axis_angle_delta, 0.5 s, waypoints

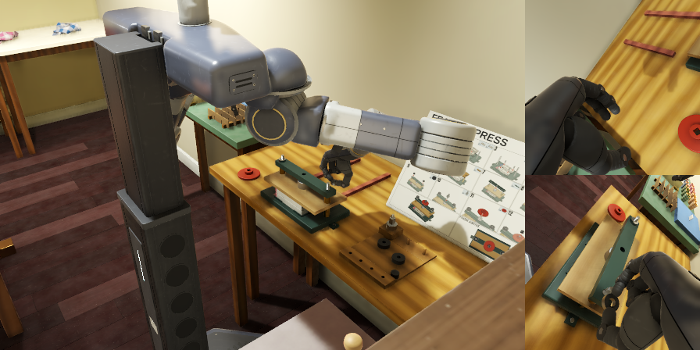R 359 -91 143, 0 -1 -100, -1 100 -1, 8, tips 18 30 106, 18 62 108, 7 45 63, -10 42 56, -22 42 51. L 370 372 203, 0 0 -100, -91 42 0, 44, tips 15 -17 124, 24 -76 125, 6 -77 125, -10 -41 66, -21 -39 59. Base. Camera -395 -868 807, 48 72 -51, 82 -57 -3

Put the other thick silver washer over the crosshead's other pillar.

right position: 0.4 3.0 -0.7; rotation: 0.96 -0.27 0.03 0.3; gripper: 0.0; thumb: -0.2 0.3 -0.2; index: 0.1 -0.6 -0.3; middle: 0.0 0.0 0.0; ring: 0.0 0.2 -0.1; little: 0.1 -0.1 0.1
left position: 0.0 0.0 0.0; gripper: 4.4; thumb: 0.0 0.0 0.0; index: 0.0 0.0 0.0; middle: 0.0 0.0 0.0; ring: 0.0 0.0 0.0; little: 0.0 0.0 0.0
base: 0.0 0.0 0.0
